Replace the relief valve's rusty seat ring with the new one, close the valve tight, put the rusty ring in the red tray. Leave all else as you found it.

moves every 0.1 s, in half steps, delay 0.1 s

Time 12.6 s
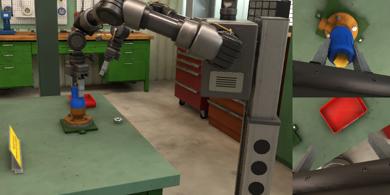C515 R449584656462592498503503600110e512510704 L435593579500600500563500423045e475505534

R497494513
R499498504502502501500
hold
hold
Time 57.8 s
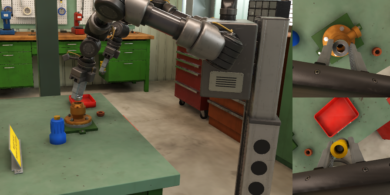C515 R448583658461592502505500600031e513507703 L433596579471595513539500592034e476501520

hold
hold
hold
hold
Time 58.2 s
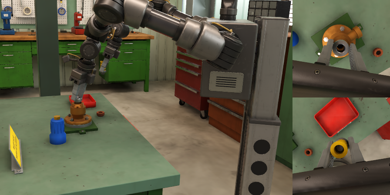C515 R448583658460592502505500600031e513507703 L433597579471595513540500592034e476502520

L499502502
L499506502
L500508500
L500510500
L500512500
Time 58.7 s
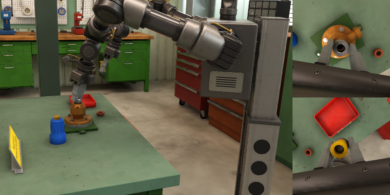C515 R448583658461592502505500600031e513507703 L433598579471595513540500592034e475503520

L500512500
L500514500
L497518500
L497522500
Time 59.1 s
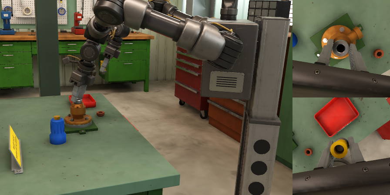C515 R449583658460592502505500600031e513507703 L433598579470595513540500592034e475503521

L497524500
hold
hold
hold
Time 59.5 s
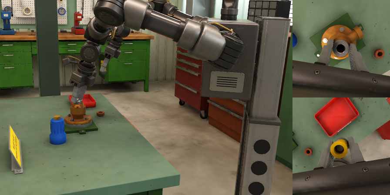C515 R449583658460592502505500600031e513507703 L433600579470595512540500592034e475504521

hold
L497510500
L499504502
L500500500
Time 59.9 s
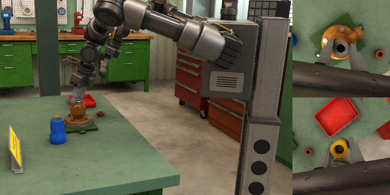C515 R449583658460592502505500600031e513507703 L433600579471595512540500592034e475504521

L500498500
L500496500
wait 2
L500498500500500500530
R501498498
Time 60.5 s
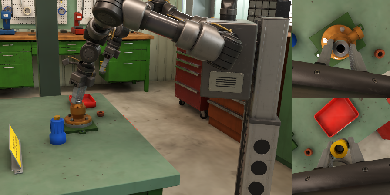C515 R448583658460592502506500600031e513507703 L433600579471595513540500592034e475504521

R499498489
R496498476500498500500
R491498451500494500500e479490462 L501492498
R486498429500492500500 L501480496
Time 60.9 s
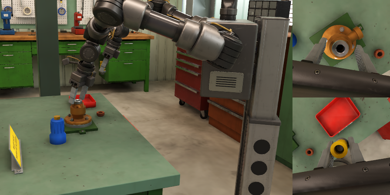C515 R448583655461592502505500600031e511506699 L433599579471595512540500592064e475504521

R482496405501488498500 L499470489501498498500
R480496391501484498500 L496470476501494496500
R478496384500480500500 L489478453500486490500
R478500384500476500500 L484488431499480486500
